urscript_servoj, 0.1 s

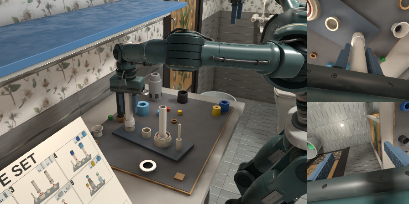R joints 138 70 -100 120 -57 111 -125, 309 -298 1191, 0 0 -100, 0 100 0, 110. L joints 104 43 -117 80 -76 75 133, 539 282 956, -1 -1 -100, 98 17 -1, 34. Torso joints 413. Base. Camera 67 1016 1427, 40 -79 -46, -89 -45 -1
servoj([2.4071, 1.2187, -1.7489, 2.0909, -0.9989, 1.9440, -2.1845]) # right
rq_move(0) # right
servoj([1.8091, 0.7433, -2.0345, 1.3910, -1.3289, 1.3144, 2.3197]) # left
rq_move(177) # left
set_torso([0.413])
set_base([0.000, 0.000, 0.0000])

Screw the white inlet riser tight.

servoj([1.8159, 0.7342, -2.0488, 1.3801, -1.3120, 1.3158, 2.7215]) # left
set_base([0.000, 0.000, 0.0001])
